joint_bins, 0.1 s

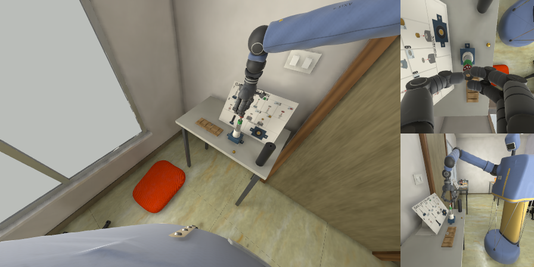R joints 116 18 -118 99 -67 21 16, 779 -27 230, 0 -1 -100, -88 47 0, 7, tips 0 -17 159, 15 14 160, -15 10 160. Torso joints 662. Base. Camera 133 20 717, 64 20 -74, 30 -95 0

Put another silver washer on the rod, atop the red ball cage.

128 128 128 128 128 127 128 0 128 128 128 128 128 128 128 128 128 128 128 128 128
